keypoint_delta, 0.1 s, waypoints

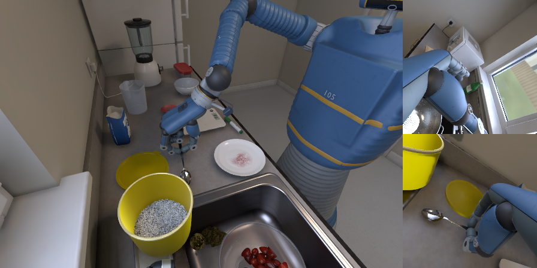R -81 539 548, 0 100 0, -98 0 -19, 0, tips 29 61 176, 33 86 178, 11 70 110, -18 66 98. L 305 204 -47, -89 18 -43, -45 -15 88, 154, tips 26 17 196, 37 -167 198, 7 -168 200, -22 -169 194. Camera 574, 0 63 77, 100 0 0

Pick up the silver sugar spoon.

R505445500471501494472496494t500502499i500498499m500500501r500500500 L500500500501500500501500500t500500500i500500500m500500500
